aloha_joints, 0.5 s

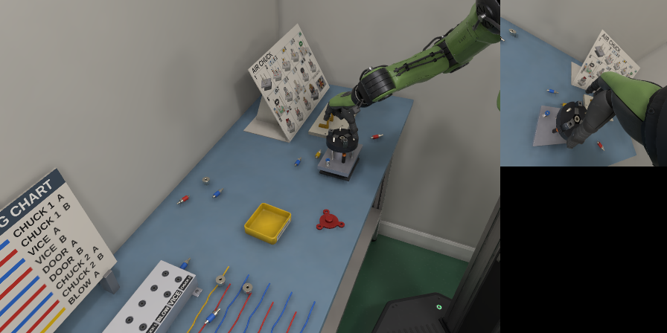R joints -24 46 130 -99 81, 309 -403 182, -7 -10 -99, 48 -88 6, 71, tips 15 -12 123, 15 104 124, 7 43 74, -10 40 66. Torso joints 901. Base. Camera 687 556 898, -8 -76 -65, -98 16 -7
[-0.424, 0.798, 2.275, -1.727, 1.422, 0.74, 0.015, -0.012, 0.123, 0.015, 0.104, 0.124, 0.007, 0.043, 0.074, -0.010, 0.040, 0.066, 0.901, 0.000, 0.000, 0.000]

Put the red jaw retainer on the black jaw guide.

[-0.422, 0.798, 2.276, -1.730, 1.421, 0.74, 0.015, -0.013, 0.123, 0.015, 0.106, 0.124, 0.007, 0.043, 0.073, -0.010, 0.041, 0.065, 0.901, 0.000, 0.000, 0.236]
